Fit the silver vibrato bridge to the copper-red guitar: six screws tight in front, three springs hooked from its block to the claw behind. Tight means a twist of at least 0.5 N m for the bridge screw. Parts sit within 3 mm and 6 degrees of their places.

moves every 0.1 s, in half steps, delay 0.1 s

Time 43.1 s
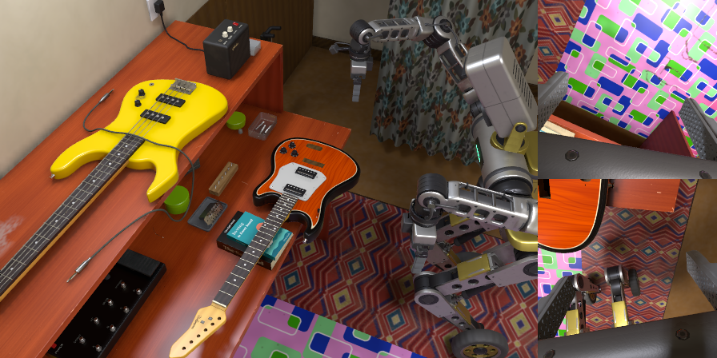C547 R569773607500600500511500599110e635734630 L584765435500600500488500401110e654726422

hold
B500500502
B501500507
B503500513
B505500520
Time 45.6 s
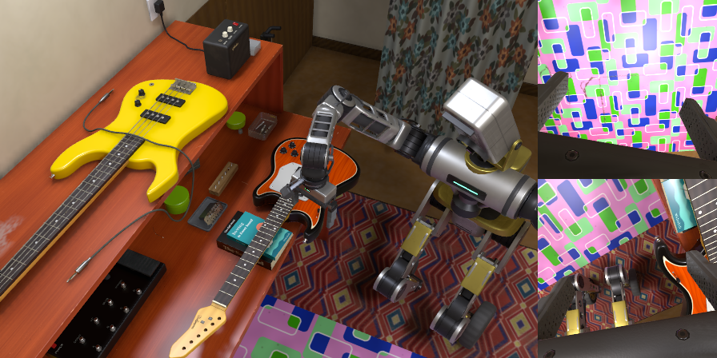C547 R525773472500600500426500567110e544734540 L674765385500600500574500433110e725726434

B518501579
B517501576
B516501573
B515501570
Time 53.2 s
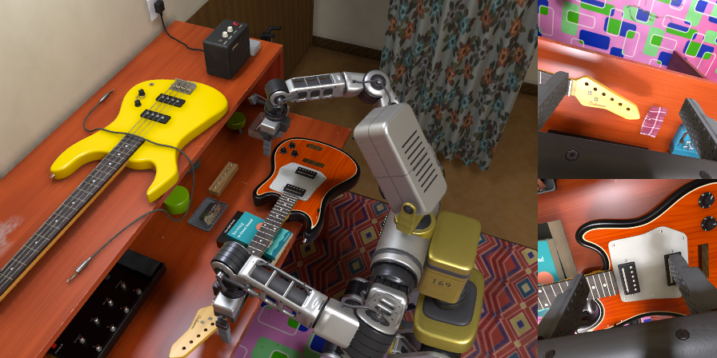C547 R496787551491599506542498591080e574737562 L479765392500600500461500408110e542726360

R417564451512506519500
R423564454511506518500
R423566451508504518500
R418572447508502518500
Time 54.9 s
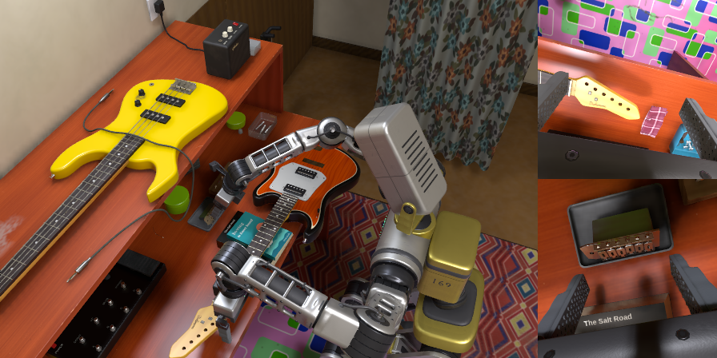C547 R455826523464592518545500589080e541759536 L479765392500600500461500408110e542726360

R485540508
R489528506
R493518505
R494512503
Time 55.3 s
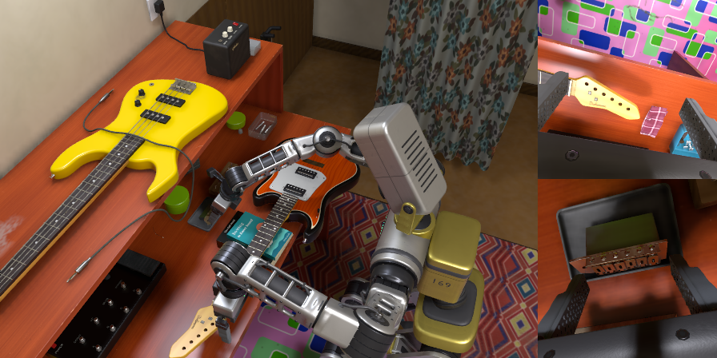C547 R452834525464591518546501589080e539766534 L479765392500600500461500408110e542726360

R497508500
hold
hold
hold
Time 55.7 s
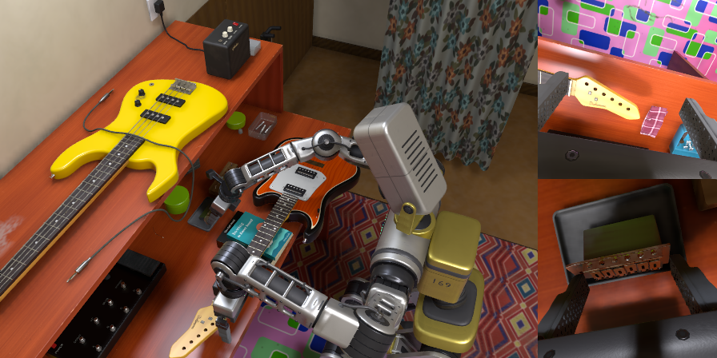C547 R451836525464591518545500589080e538768533 L479765392500600500461500408110e542726360

R500498500500502500460
R500500500500502500460
R500500500500500500460
R500500500500500500490
R500500500500500500490
R500500500500500500490
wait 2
R500494500
R500482500e504484498
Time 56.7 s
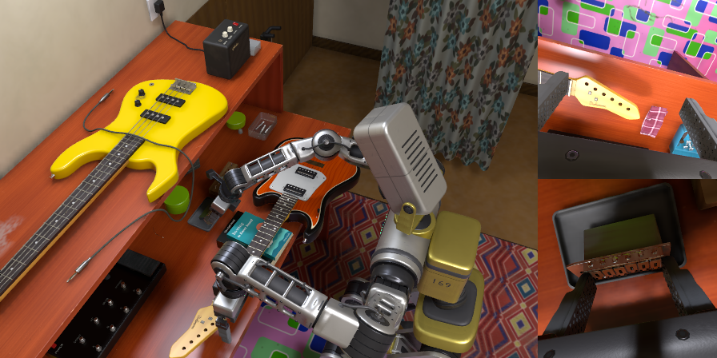C547 R451836525464591518546500589065e538767533 L479765392500600500461500408110e542726360

R504458498e509466502
R515436492
R528422499497506503500
R540422515490518502500
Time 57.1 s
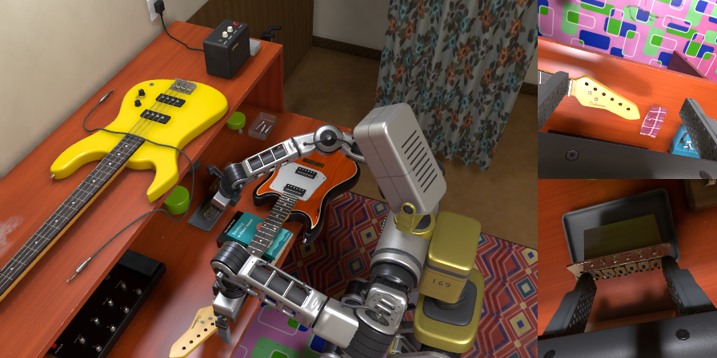C547 R453828525464591518546500589065e540761534 L479765392500600500461500408110e542726360

R543430536482530502500
R539444552476538502500
R542454563472542504500
R550456567466544504500
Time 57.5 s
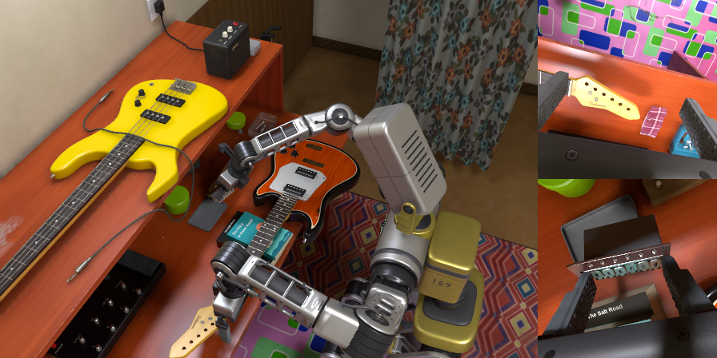C547 R461813531466593514563511577065e548750544 L479765392500600500461500408110e542726360

R561458564461542504500e573478575
R567466557456538506500e583486579
R571474549456534506500
R574482541456528503500
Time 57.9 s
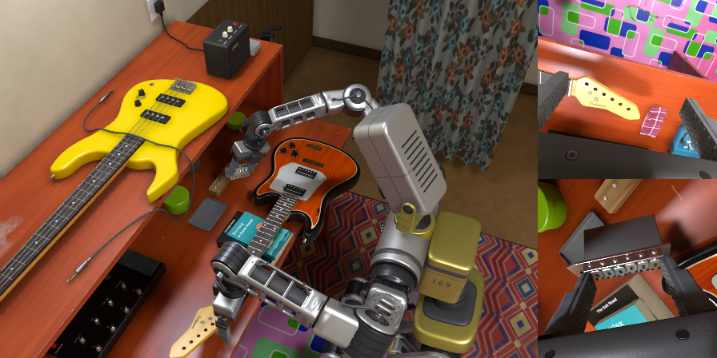C547 R474805545464593498582532547065e564746560 L479765392500600500461500408110e542726360

R581490536453524501500
R591494537450524498500
R599498540449524494500
R602502540450524489500
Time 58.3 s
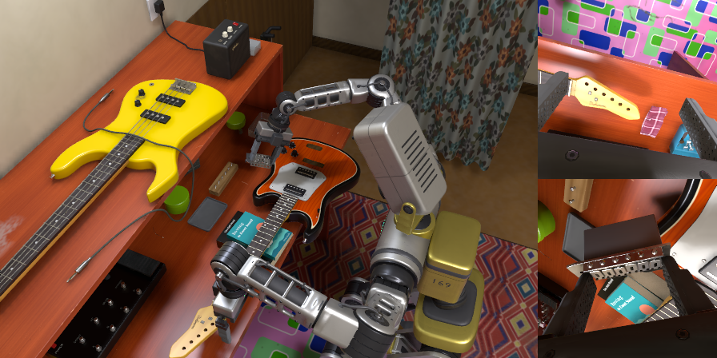C547 R492803554461588473588544516065e585752576 L479765392500600500461500408110e542726360

R599508540454524482500e589540527
R591512540461524478500e573530515
R587512544465528473500e564528510
R590514550467530467500
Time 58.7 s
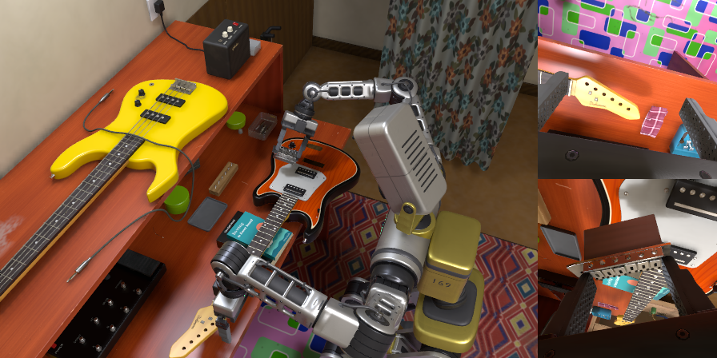C547 R513804563463579451593533484065e605760583 L479765392500600500461500408110e542726360

R584520550470530467500
R571528544476528470500
R548532531485520478500
R522534512
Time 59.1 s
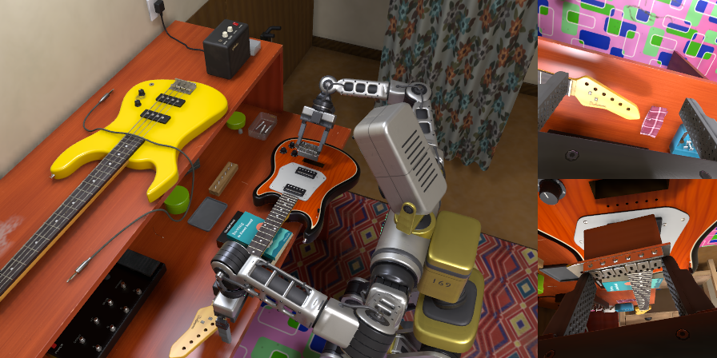C547 R529807572468575442592509461065e616767584 L479765392500600500461500408110e542726360

R506526503
R500512500
hold
hold
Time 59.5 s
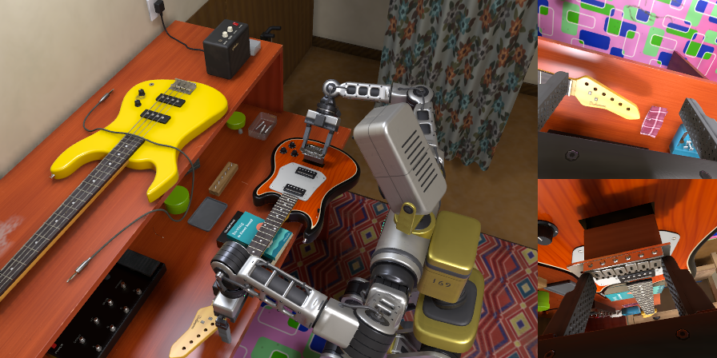C547 R533814575470575441590501456065e618769584 L479765392500600500461500408110e542726360

hold
R500500500
R499504499500500497500
R497508497
R497508497
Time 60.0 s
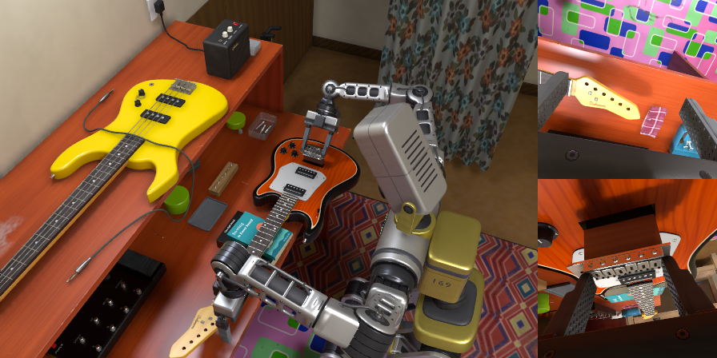C547 R533815575471575441590500456065e617769584 L479765392500600500461500408110e542726360

R499508499
R500508497
R500510497
R500510500
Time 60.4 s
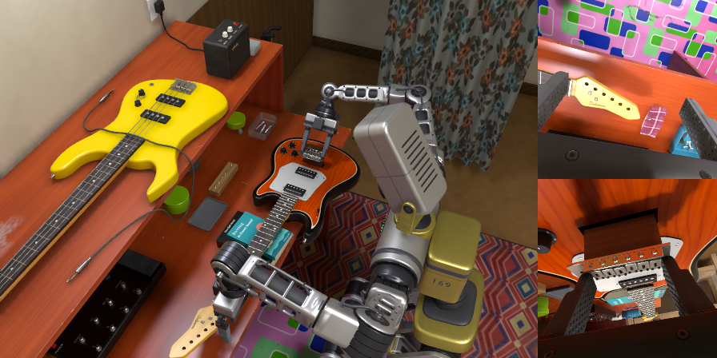C547 R532817574471575441590500456065e616769584 L479765392500600500461500408110e542726360

R500508500
R500508500
R500508500
R500508500
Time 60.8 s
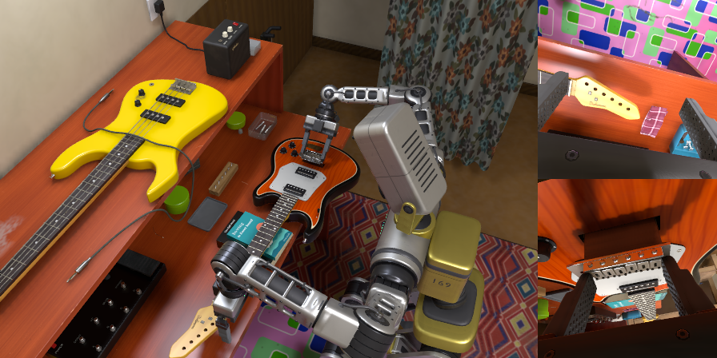C547 R532819574471575441590500456065e616769584 L479765392500600500461500408110e542726360

R500508500
R500510500
R500510500
R500508500
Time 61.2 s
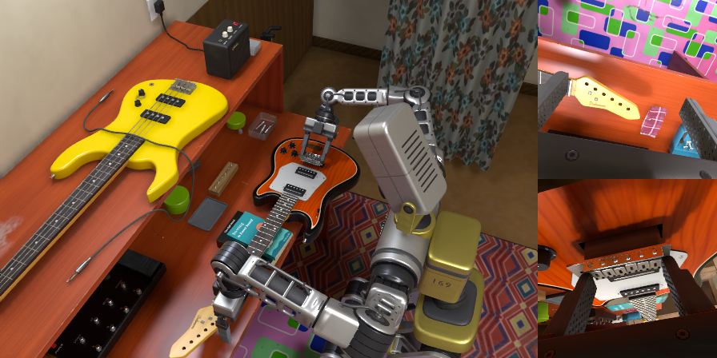C547 R532822574471575441590499456065e616770584 L479765392500600500461500408110e542726360

R501508499
R500508497
R500508500e499510501
R500508500e499512501
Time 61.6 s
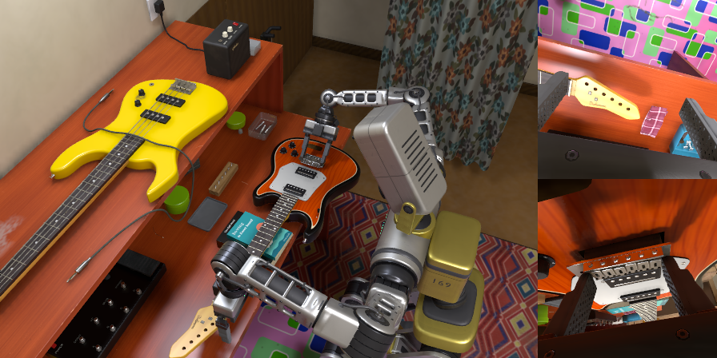C547 R532824574471575441590500456065e616770584 L479765392500600500461500408110e542726360

R500510500500500500500
R500508500
R500506500
hold
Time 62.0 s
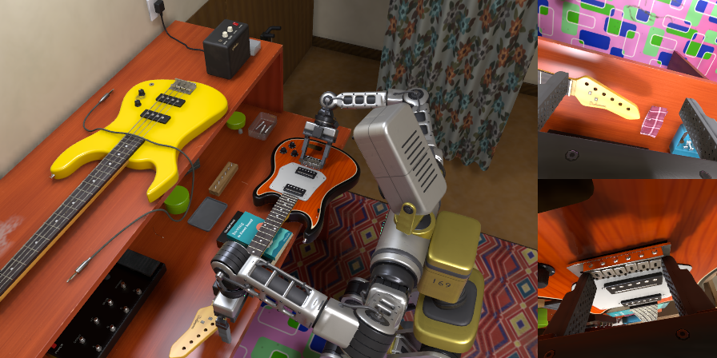C547 R532826574471575441590499456065e616772584 L479765392500600500461500408110e542726360

hold
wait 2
R500500500500498500500
hold
R500502500
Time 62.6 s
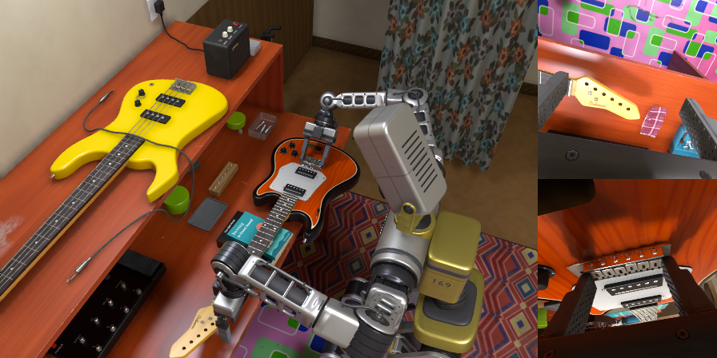C547 R532826574472575441590500456065e615772584 L479765392500600500461500408110e542726360

hold
R500504500
hold
hold
hold
R501500499
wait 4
R501502499
hold
hold
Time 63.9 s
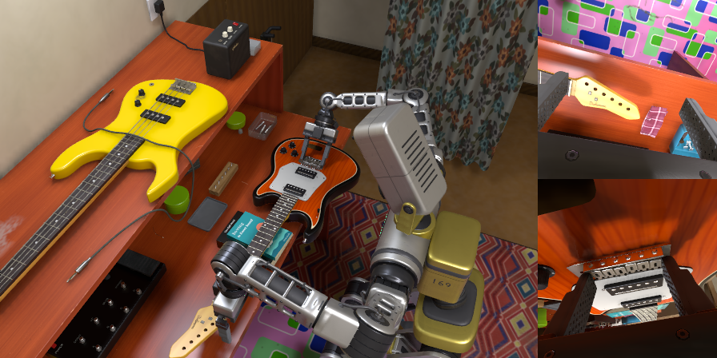C547 R532826574471575441590500456065e616772584 L479765392500600500461500408110e542726360

hold
R500498500500500500500
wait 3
R500500500500500500511
hold
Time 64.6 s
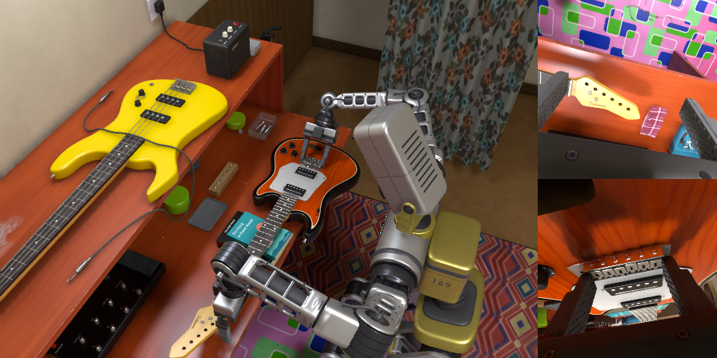C547 R532826574471575441590500456065e616772584 L479765392500600500461500408110e542726360

hold
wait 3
R500498500
R500492500
R500482500500500497500
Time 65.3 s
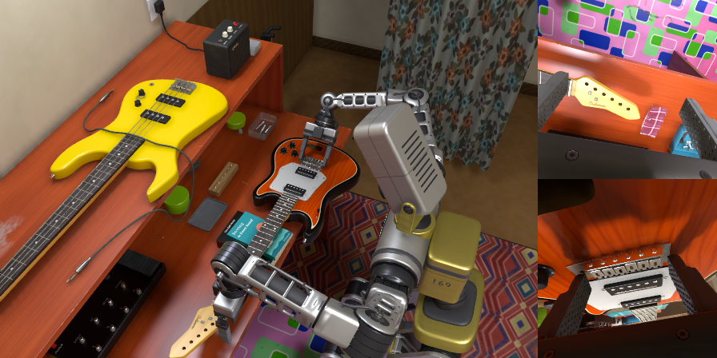C547 R532826574471575441590500456076e616772584 L479765392500600500461500408110e542726360

R501474501
R501470501
R501468501
R489472503504494504500
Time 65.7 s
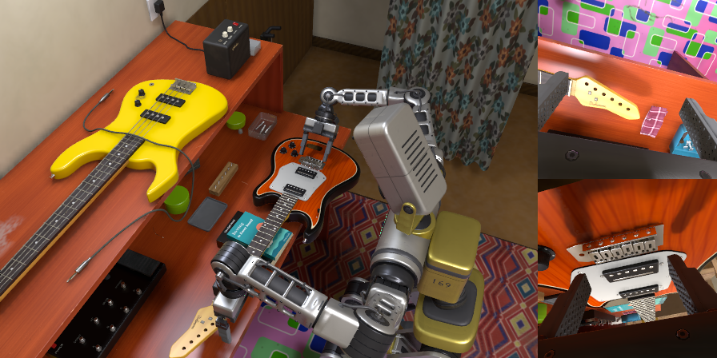C547 R533820574472576441590499456076e616771584 L479765392500600500461500408110e542726360

R459484512519482512500
R434496518532472516500
R423502519540464518500
R417502516545460519500e422472491
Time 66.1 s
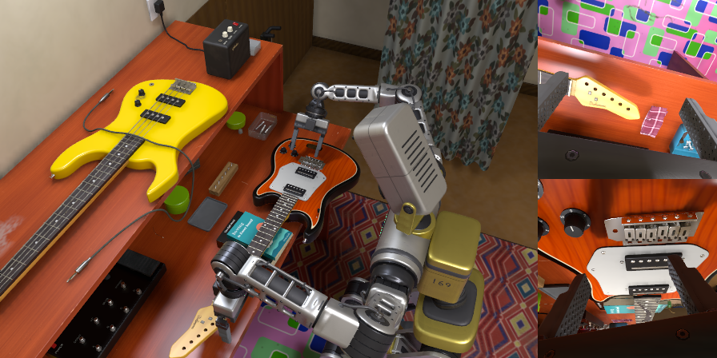C547 R523817577474583450595514472076e609768584 L479765392500600500461500408110e542726360

R420500510545458519500e423470486
R422496505545458517500
R426494500546458515500
R429494494546458515500
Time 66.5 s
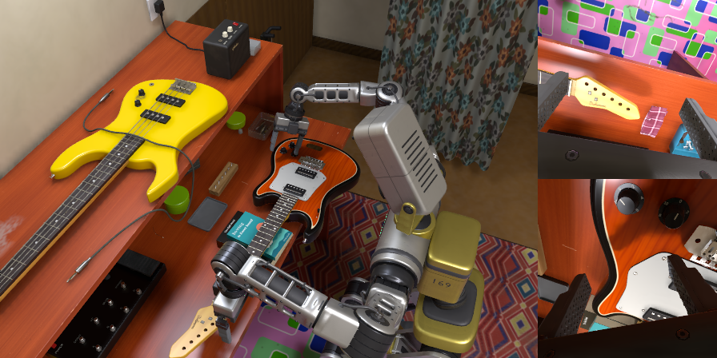C547 R507817578474591468596529506076e592763581 L479765392500600500461500408110e542726360

R429496492544456514500
R427500490544456514500
R426504492543456512500
R423510498544456511500
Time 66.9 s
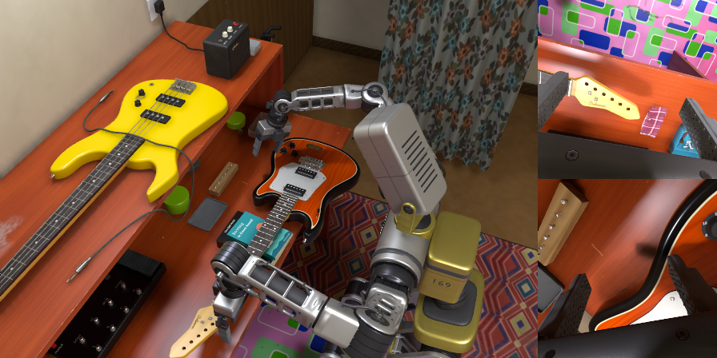C547 R491816576471595491583529547076e579759576 L479765392500600500461500408110e542726360

R417518505543454510500
R411526511541454508500
R407534518541454508500
R412536522536458508500
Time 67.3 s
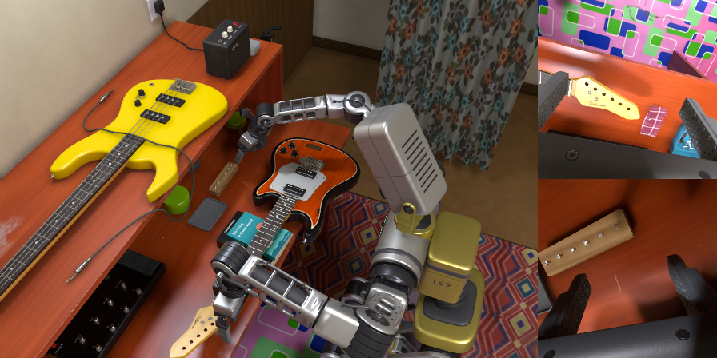C547 R471821577463592513556511582076e565761568 L479765392500600500461500408110e542726360

R434534521523474505500
R461526516511490502500
R483514509
R496504504
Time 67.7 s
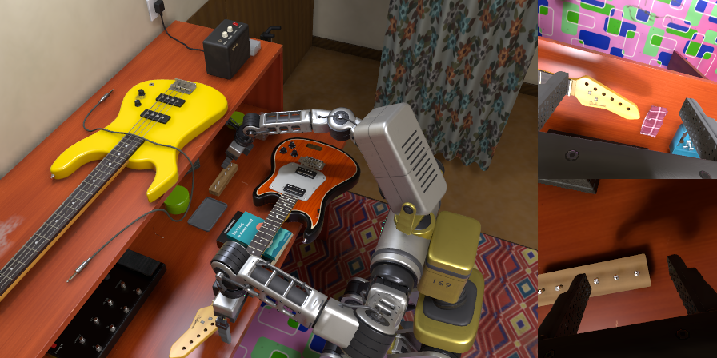C547 R458828581458589519541499591076e553770559 L479765392500600500461500408110e542726360

hold
hold
R503502508498502511460
R503502514495502523460e540488539
R503502511497500519460
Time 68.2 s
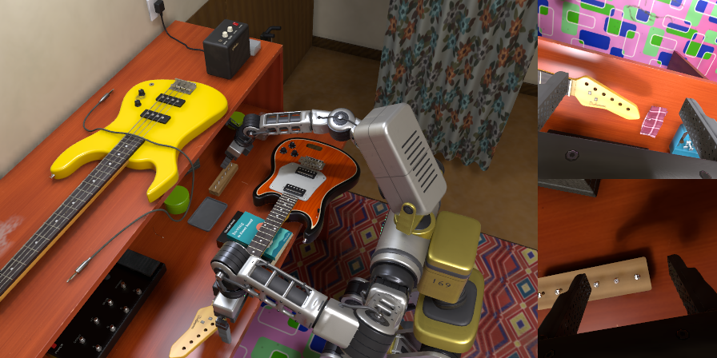C547 R458828582455587519541501591074e554770560 L479765392500600500461500408110e542726360

R501502501499500507471
R501506499
R500508500
R500512500
